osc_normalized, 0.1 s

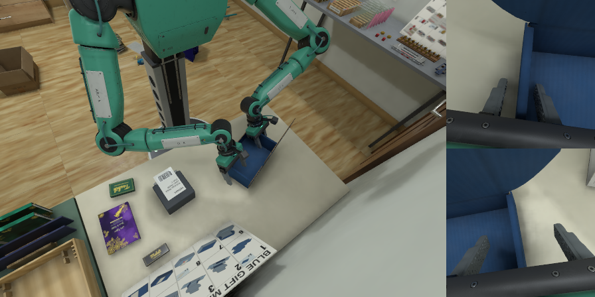R 560 -68 875, 48 10 -87, 27 -96 4, 95. L 496 155 822, 47 17 -87, 23 -97 -7, 40. Base. Camera 749 -365 1613, -36 37 -86, 61 79 9

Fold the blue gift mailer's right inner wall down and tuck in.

[-0.020, -0.088, 0.071, 0.006, 0.050, -0.008, -1.00, 0.001, -0.002, 0.033, -0.008, 0.003, 0.023, 0.28, 0.000, 0.000, 0.000]
